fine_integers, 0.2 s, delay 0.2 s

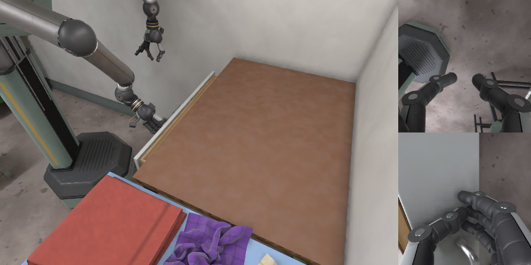R 580 -300 713, 68 -41 -61, -52 30 -80, 0, tips 0 -4 142, 23 0 145, 0 9 148, -23 0 145. L 531 109 852, -7 -11 -99, 86 -51 0, 19, tips 0 19 145, 23 -103 129, 0 -18 147, -23 -101 131. Base. Camera 688 -1056 1429, 4 71 -70, 100 -7 -2
58042,-30029,71257,-12335,21554,-10737,0,0,-353,14166,2303,40,14515,0,853,14783,-2303,30,14509,53144,10929,85243,26719,15173,-1737,1942,0,1927,14494,2303,-10271,12870,0,-1785,14650,-2303,-10076,13090,0,0,0

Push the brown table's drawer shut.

61297,-32108,71150,-12079,21181,-11188,0,0,-243,14147,2303,-268,14474,0,-250,14467,-2303,-213,14486,53178,10936,85285,26720,15177,-1755,2025,0,2013,14499,2303,-10277,12862,0,-1869,14659,-2303,-10305,12945,-7,5,2
